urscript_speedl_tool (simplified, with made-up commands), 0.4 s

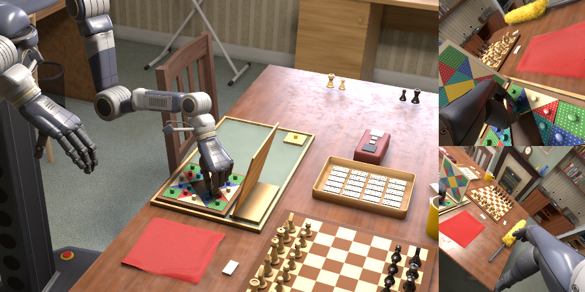R -294 662 1069, 0 100 0, 97 0 -25, 96, tips 15 -12 123, 21 106 124, 4 106 125, -13 107 122, -28 104 102. L -2 980 1432, 0 100 0, -53 0 85, 7, tips 15 -31 125, 16 -60 126, 7 -45 65, -10 -42 58, -22 -41 53. Base. Camera 1024, 1 51 86, 100 -2 0

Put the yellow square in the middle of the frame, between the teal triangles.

right: speedl(in_tool([0.000, 0.000, 0.000, 0.00, 0.00, 0.00]), a=5)
right: rq_move(0)
right: set_thumb([0.000, 0.000, 0.000])
right: set_index([0.000, 0.000, 0.000])
right: set_middle([0.000, 0.000, 0.000])
right: set_ring([0.000, 0.000, 0.000])
right: set_little([0.000, 0.000, 0.000])
left: speedl(in_tool([-0.034, 0.016, -0.044, 0.00, 0.00, -0.17]), a=5)
left: rq_move(220)
left: set_thumb([0.000, 0.005, -0.003])
left: set_index([-0.003, -0.009, -0.003])
left: set_middle([0.000, 0.002, 0.011])
left: set_ring([0.000, 0.004, 0.017])
left: set_little([-0.001, 0.003, 0.008])
set_base([0.000, 0.000, 0.000])
